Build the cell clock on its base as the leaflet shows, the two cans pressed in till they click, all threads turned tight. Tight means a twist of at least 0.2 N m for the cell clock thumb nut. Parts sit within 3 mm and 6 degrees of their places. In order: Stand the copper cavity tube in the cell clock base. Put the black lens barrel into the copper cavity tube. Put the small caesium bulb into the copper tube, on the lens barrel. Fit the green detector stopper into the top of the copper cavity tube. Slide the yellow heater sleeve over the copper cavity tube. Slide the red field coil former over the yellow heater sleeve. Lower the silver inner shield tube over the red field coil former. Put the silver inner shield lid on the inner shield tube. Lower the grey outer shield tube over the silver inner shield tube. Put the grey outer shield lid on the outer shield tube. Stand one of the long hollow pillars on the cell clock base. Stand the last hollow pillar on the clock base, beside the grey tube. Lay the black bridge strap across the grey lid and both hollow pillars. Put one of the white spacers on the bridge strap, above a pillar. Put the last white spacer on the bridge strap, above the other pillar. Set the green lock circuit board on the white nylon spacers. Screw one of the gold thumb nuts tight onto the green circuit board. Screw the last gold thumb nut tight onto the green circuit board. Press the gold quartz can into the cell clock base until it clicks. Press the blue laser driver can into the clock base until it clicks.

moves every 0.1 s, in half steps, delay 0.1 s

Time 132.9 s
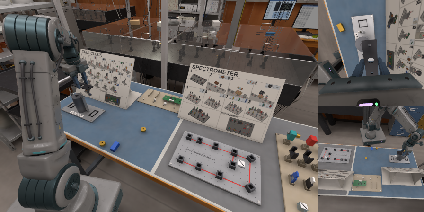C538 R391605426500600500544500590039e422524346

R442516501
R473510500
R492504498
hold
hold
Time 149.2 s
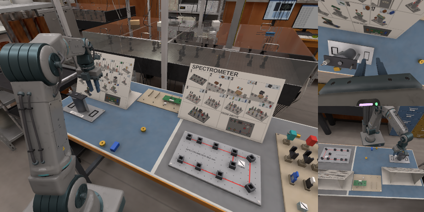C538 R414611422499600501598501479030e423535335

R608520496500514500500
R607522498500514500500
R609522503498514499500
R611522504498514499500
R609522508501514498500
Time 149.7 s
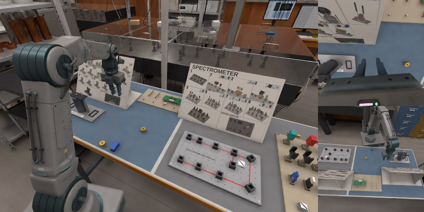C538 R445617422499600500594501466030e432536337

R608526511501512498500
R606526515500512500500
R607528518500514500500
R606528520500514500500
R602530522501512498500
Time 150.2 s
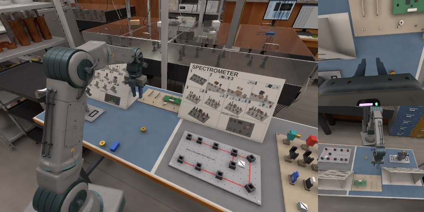C538 R472624426499600500589501455030e442542345

R603534525501510498500
R602536527500510500500
R599536529500510500500
R595538532500510500500
R577534528501508498500
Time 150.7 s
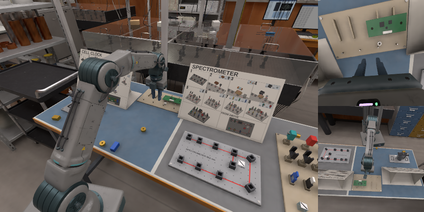C538 R495632432499600500586501448030e452553355

R557530520501506498500
R532520511
R513510506
hold
hold
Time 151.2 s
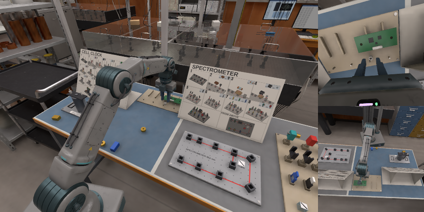C538 R506638436500600500584500445030e460563362

hold
R499512497
R498524499
R499532497
R500530500
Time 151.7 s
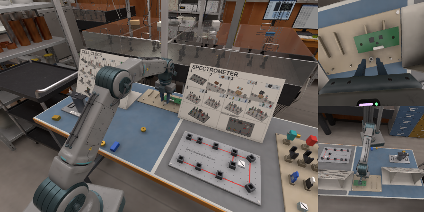C538 R505641436500600500584500445030e460563362

R501518498
hold
R500500500
R500500500500500500480
hold
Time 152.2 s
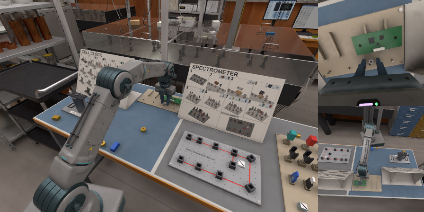C538 R505644436500600500584500445030e460564362

hold
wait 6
R497500501
hold
hold
hold
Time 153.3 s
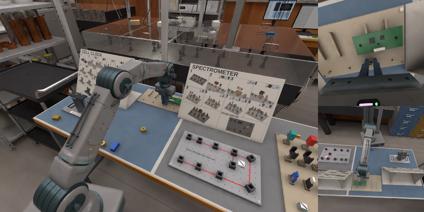C538 R505644436500600500584500445012e460564362

R500482500
R498462499
R487440498
R471428495
R446424492
R425428491
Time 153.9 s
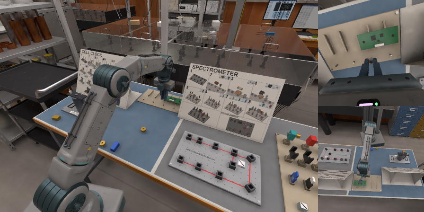C538 R501632435500600500584500445012e456557359

R410434488
R409438487
R409442487
R409444487
R404452487
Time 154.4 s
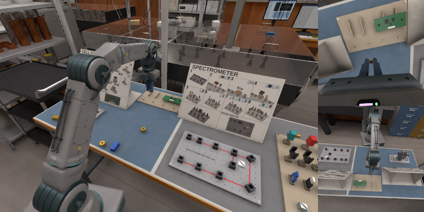C538 R479615432500600501584500445012e443546350

R400462488499502502500
R393476487
R393486487
R392492484
R391492486
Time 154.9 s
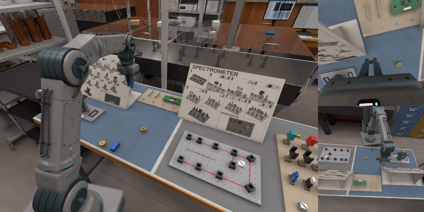C538 R453608429500600500583500444012e432539342

R391492486
R391494486
R391494486
R391494488
R391494488
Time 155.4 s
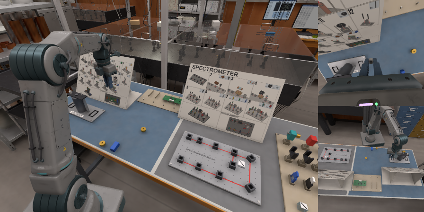C538 R425606425500600500583500444012e424536336

R393496487
R396498486
R402500487
R423504490
R445506494
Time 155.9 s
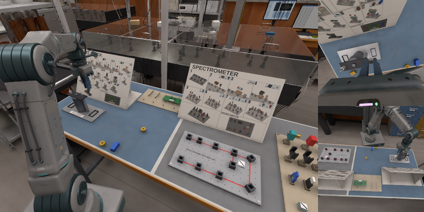C538 R401606422500600500583500444012e418536335

R475506497
R491502500
R500500500
hold
R500500500502500501500
hold
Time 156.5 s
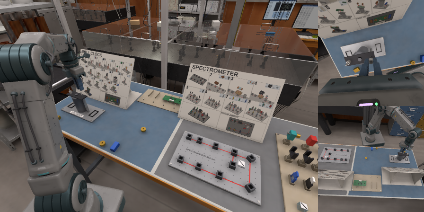C538 R393607421500600500583500445012e416536336

R500502496
R495508491
R494512488
R495516493
R498522499
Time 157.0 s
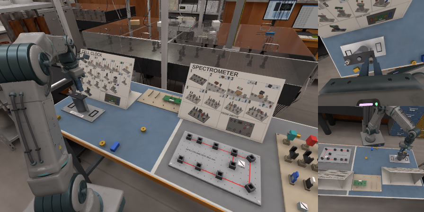C538 R392608419499600501583501444012e416535334

R499530502
R502534501
R500532500
R500522500
hold
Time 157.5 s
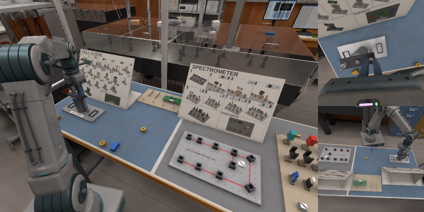C538 R392615419499600501583501444013e416536336

hold
hold
R500500500500500500510
R500500500500500500508
hold
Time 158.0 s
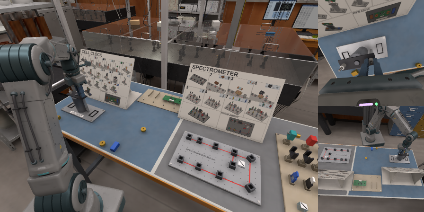C538 R392616419499600501583501445020e416536336

hold
R500490500
R501474498
R505458498
R514450498500502500500
R537458496500510500500
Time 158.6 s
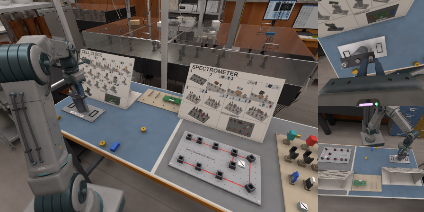C538 R393611419499600501583501444020e416535334

R566472492500518500500
R591488490500524500500
R604500490498528499500
R610508493498532499540
R610510497500534500540
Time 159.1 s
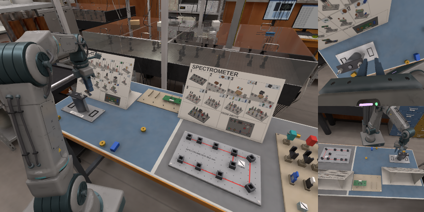C538 R413606417500600501571501430020e422533330

R610512502500534500538
R611514504500536500500
R610516506500538500500
R608516510500538500500
R609516514500538500500
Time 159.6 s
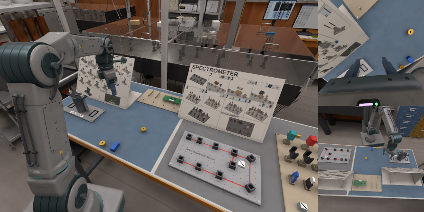C538 R438609418499600501549501413066e426534331

R609518519500540500500
R609520519501540498500
R605522521501540498500
R605522526500538500500
R605522530500538500500
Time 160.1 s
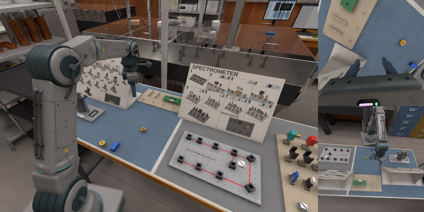C538 R468614423500600501512501401066e436541344

R603524534500538500500
R601526535500536500500
R599528538500534500500
R600528541501534498500
R598530545501532498500
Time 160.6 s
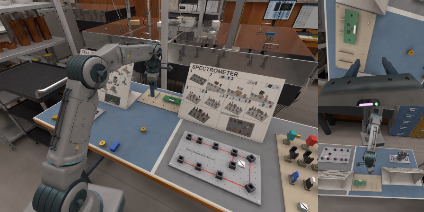C538 R492620431499600500483500401066e446551356

R596534546500530500500
R589538545500526500500
R575542542501522498500
R552542529501514498500
R525542517
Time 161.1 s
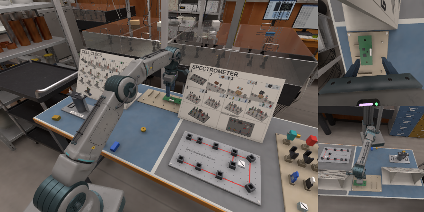C538 R515629442500600500459500409066e464577370

R507530508502502501500
R499514502
hold
hold
hold
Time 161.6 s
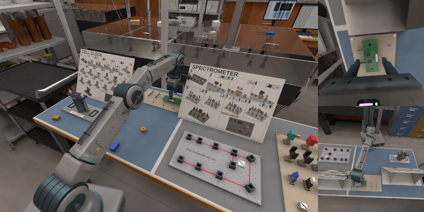C538 R518636445499600501456500410066e468584372

R500516500
R502532501
R502542501
R500538500
R498522499
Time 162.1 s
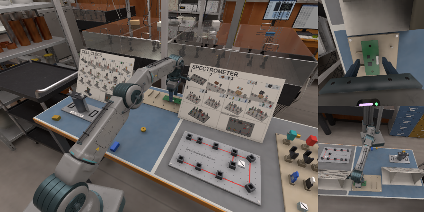C538 R518642445499600500456500410066e467584373

R500508500
hold
R500500500498500499478
hold
hold
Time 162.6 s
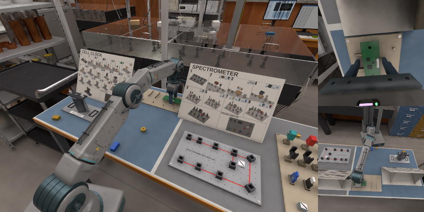C538 R518644445500600500456500410049e467584373

hold
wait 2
R500480500
R495460497
R472444489
R444442478
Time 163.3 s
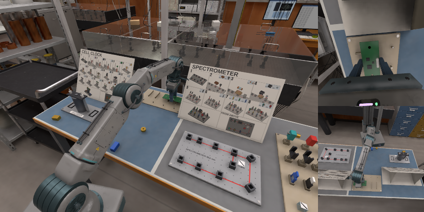C538 R518639444500600500456500410049e465581372

R417444469
R405454461
R403456456
R406452455
R411446453501500503500
